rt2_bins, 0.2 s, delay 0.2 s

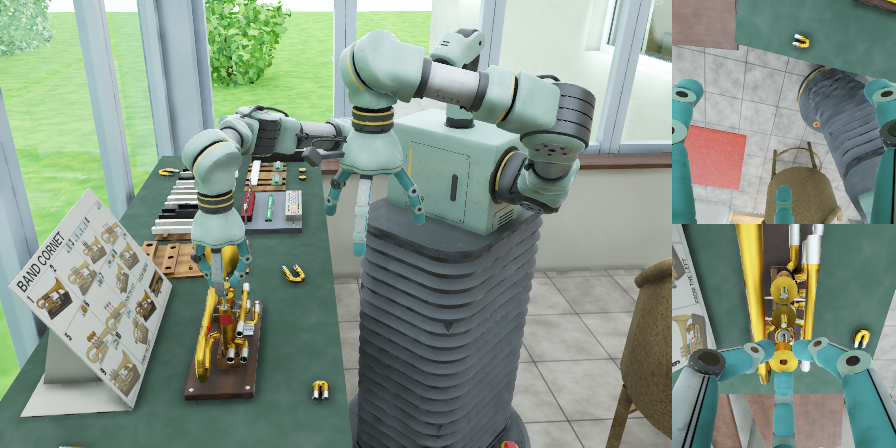R 622 -97 196, 0 -1 -100, -28 96 -1, 20, tips 0 -18 146, 14 8 147, -17 10 147. L 517 153 361, 0 0 -100, 0 -100 0, 142, tips 0 82 147, 71 -41 147, -71 -41 147. Base. Camera 1134 663 735, -66 -62 -43, -69 73 0

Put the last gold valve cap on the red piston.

0 128 128 124 128 128 128 246 128 128 128 128 129 128 128 128 128 128 128 128 128 128 128 0 128 128 128 128 128 128 128 128 128 128 128 128
